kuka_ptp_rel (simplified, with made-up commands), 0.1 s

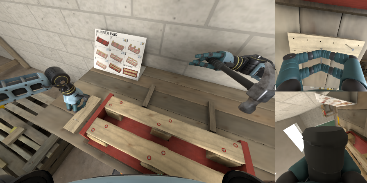R joints 89 70 -99 74 7 74 -82, 542 -278 259, 22 98 3, -30 10 -95, 0, tips 19 24 127, 19 33 141, -19 13 140, -19 -10 139. L joints 104 72 -116 114 -92 76 -156, 425 315 27, 0 0 -100, -96 29 0, 0, tips 19 5 109, 19 -5 109, -19 -5 108, -19 5 108. Torso joints 632. Base. Head 0 50. Camera 131 -1 515, 63 0 -77, 0 -100 0

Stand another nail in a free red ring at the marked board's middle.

R: PTP_REL {A1 -0.04, A2 -0.01, A3 -0.01, A4 -0.01, A5 0.02, A6 0.00, A7 -0.06}
R: SET_thumb({thumb_x -1.4, thumb_y 0.0, thumb_z 0.0})
L: PTP_REL {A1 -0.42, A2 0.12, A3 0.41, A4 0.01, A5 -0.04, A6 0.01, A7 10.72}
